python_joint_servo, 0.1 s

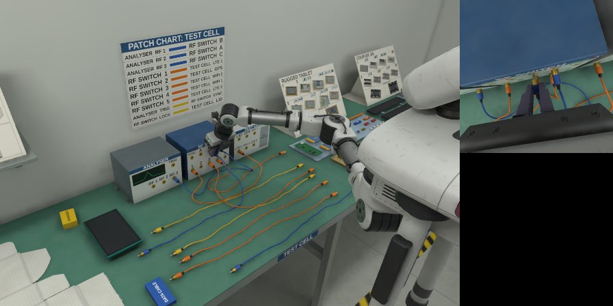R joints 38 97 -91 81 79 -73 46, 924 31 912, 42 0 -91, 1 -100 0, 13. Torso joints 583. Base. Camera -65 755 1666, 66 -54 -52, -62 -78 2
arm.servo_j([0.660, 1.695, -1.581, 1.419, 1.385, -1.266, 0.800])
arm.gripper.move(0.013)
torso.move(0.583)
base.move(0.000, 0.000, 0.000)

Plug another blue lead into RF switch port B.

arm.servo_j([0.630, 1.696, -1.590, 1.360, 1.396, -1.255, 0.771])
arm.gripper.move(0.000)
torso.move(0.582)
